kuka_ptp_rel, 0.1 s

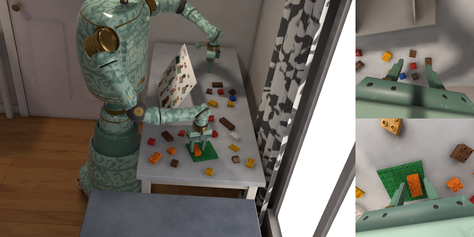R joints 41 15 -43 70 68 -109 -60, 501 -164 43, 0 0 -100, -81 -59 0, 45. L joints 55 71 -68 105 102 -94 66, 402 398 163, -2 0 -100, -8 100 0, 58. Torso joints 376. Base. Camera 774 -1557 1265, -21 77 -60, 95 31 7

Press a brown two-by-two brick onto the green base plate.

R: PTP_REL {A1 -1.06, A2 2.74, A3 1.14, A4 6.11, A5 4.19, A6 -5.23, A7 4.02}
L: PTP_REL {A1 -1.52, A2 -2.22, A3 -0.34, A4 -3.36, A5 -2.30, A6 2.38, A7 -1.54}
